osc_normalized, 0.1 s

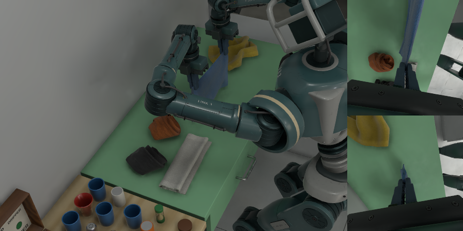R 465 -111 967, -7 -2 -100, -99 -13 8, 4. L 431 102 966, -8 -1 -100, -99 -14 8, 4. Base. Camera -533 1157 2174, 52 -51 -68, -75 -66 -8

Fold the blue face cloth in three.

[-0.007, 0.006, 0.007, 0.001, 0.004, 0.010, 1.00, -0.017, 0.008, 0.007, 0.001, 0.003, 0.011, 1.00, 0.000, 0.000, 0.000]
